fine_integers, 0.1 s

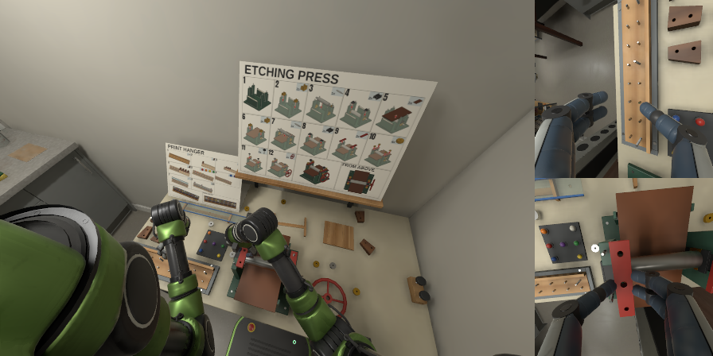R 329 165 1077, 0 -3 -100, 0 -100 3, 19, tips 0 -18 144, 12 18 146, -12 18 146. L 279 449 1016, -47 28 -84, 85 -12 -51, 43, tips 0 31 145, 12 -30 146, -12 -30 146. Base. Camera 107 22 1776, 62 17 -77, 26 -97 0
32890,16531,107672,31113,-38,21,1888,0,-1826,14450,1152,1764,14605,-1151,1780,14616,27890,44913,101644,-20005,-16475,2594,4344,0,3065,14484,1151,-2985,14610,-1151,-2994,14625,0,0,0

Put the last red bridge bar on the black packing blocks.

32854,16921,107727,31112,-39,25,398,0,-555,13982,1152,738,14254,-1151,752,14275,27874,44924,101641,-20003,-16474,2593,4352,0,3025,14479,1151,-2994,14604,-1151,-3003,14619,1,7,1
